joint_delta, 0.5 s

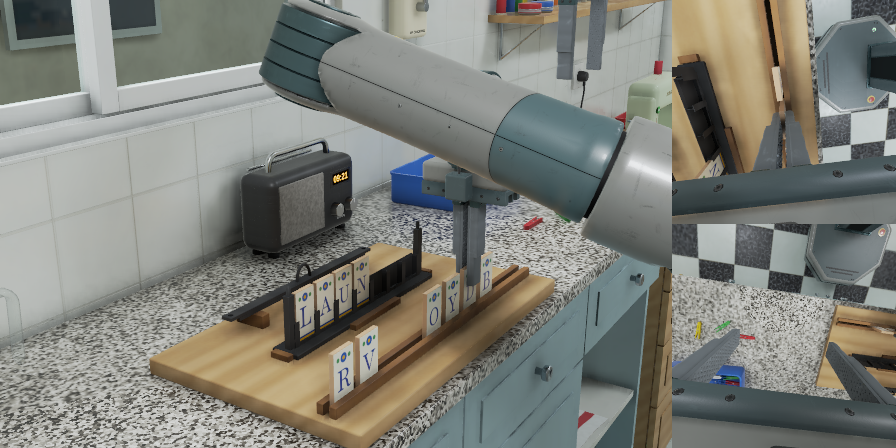R joints -10 130 30 108 -48 91 -148, 451 -401 338, 0 0 -100, 0 100 0, 128. L joints 110 14 -104 117 -76 73 8, 458 -18 85, -1 0 -100, -100 0 1, 6. Torso joints 667. Base. Camera -55 1019 531, 56 -77 -30, -82 -58 -2

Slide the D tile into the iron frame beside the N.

R500499500502499499501500 L545509536480565535471494 T501 B500500500
